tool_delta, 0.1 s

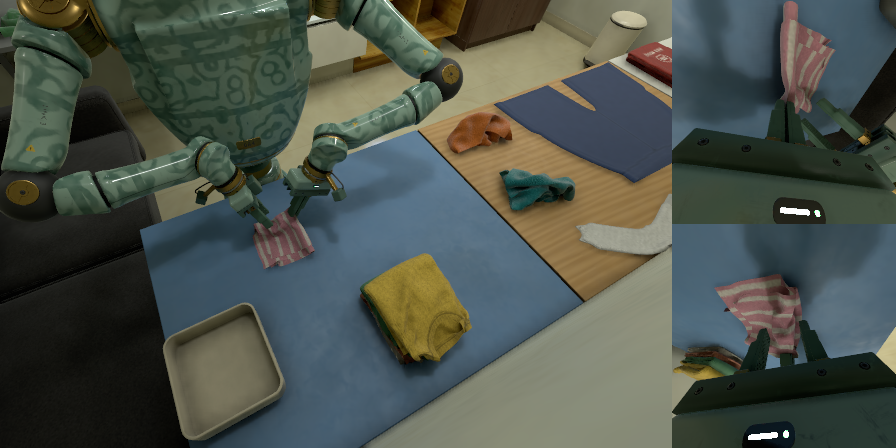R -165 683 480, 44 89 -8, -34 25 91, 42. L -94 680 497, -44 87 -25, -75 -50 -43, 2. Base. Camera 746, 2 83 56, 100 -2 0

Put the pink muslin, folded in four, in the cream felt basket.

R499501500500501500500 L500500500500500500498
